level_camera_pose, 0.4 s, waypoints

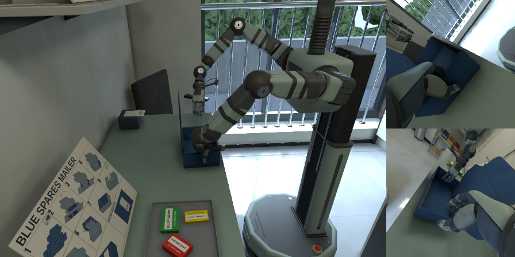R 30 544 1167, 9 100 -2, -27 0 -96, 35, tips 13 16 105, 17 63 106, 3 63 105, -10 63 102. L 34 659 906, 1 100 0, -3 0 -100, 3, tips 15 -31 104, 21 -47 105, 3 -46 105, -10 -45 102. Base. Camera 693, -1 48 88, 100 2 0
R508636542509600498473500404035t500500500i500500500m500500500r500500500 L508665476501600500497500400003t500500500i500500500m500500500r500500500 B500500500

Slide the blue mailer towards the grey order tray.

R508636542509600498473500404034r500500499 L508665477501600500497500400000t501471485i496516493m501509496r500504498 B502503501
